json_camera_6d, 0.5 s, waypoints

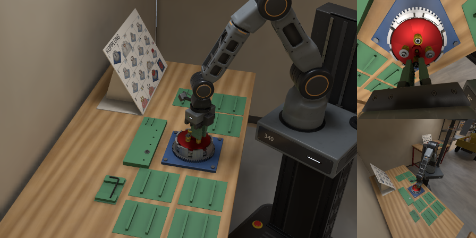R 70 48 1692, -3 83 56, 69 -39 61, 13. Base. Camera 1088, 4 -83 -56
{"arm": {"position": [0.070, 0.048, 1.692], "rotation": [-0.721, -0.407, 0.561, 0.692, -0.389, 0.607], "gripper": 0.013}, "base": [0.000, 0.000, 0.000]}

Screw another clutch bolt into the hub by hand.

{"arm": {"position": [0.070, 0.049, 1.692], "rotation": [-0.952, 0.151, -0.265, -0.304, -0.541, 0.784], "gripper": 0.013}, "base": [0.000, 0.000, 0.000]}
